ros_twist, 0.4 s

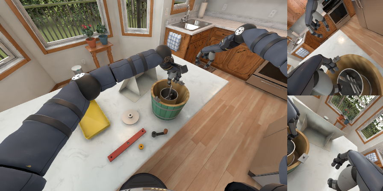R 689 -381 308, 0 0 -100, 82 57 0, 34, tips 15 22 124, 24 71 125, 6 71 125, -10 40 66, -22 39 59. L 586 -186 261, 0 0 -100, -60 80 0, 34, tips 15 -23 124, 23 -71 126, 6 -71 126, -10 -40 67, -22 -39 60. Base. Head -2 48. Camera 129 -4 662, 67 -2 -74, -4 -100 0

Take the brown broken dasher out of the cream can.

right_twist: {linear: {x: 0.002, y: -0.002, z: 0.000}, angular: {x: 0.00, y: 0.00, z: 0.00}}
right_gripper: {position: 0.033}
right_thumb: {thumb_x: 0.000, thumb_y: 0.000, thumb_z: 0.000}
right_index: {index_x: 0.000, index_y: 0.000, index_z: 0.000}
right_middle: {middle_x: 0.000, middle_y: 0.000, middle_z: 0.000}
right_ring: {ring_x: 0.000, ring_y: 0.000, ring_z: 0.000}
right_little: {little_x: 0.000, little_y: 0.000, little_z: 0.000}
left_twist: {linear: {x: 0.001, y: 0.000, z: -0.002}, angular: {x: 0.00, y: 0.00, z: 0.00}}
left_gripper: {position: 0.032}
left_thumb: {thumb_x: 0.000, thumb_y: -0.007, thumb_z: 0.000}
left_index: {index_x: 0.000, index_y: 0.008, index_z: 0.000}
left_middle: {middle_x: 0.000, middle_y: 0.008, middle_z: 0.001}
left_ring: {ring_x: 0.000, ring_y: 0.000, ring_z: 0.000}
left_little: {little_x: 0.000, little_y: 0.000, little_z: 0.000}
cmd_vel: {linear: {x: 0.000, y: 0.000}, angular: {z: 0.000}}
head: {pan: 0.00, tilt: 0.00}
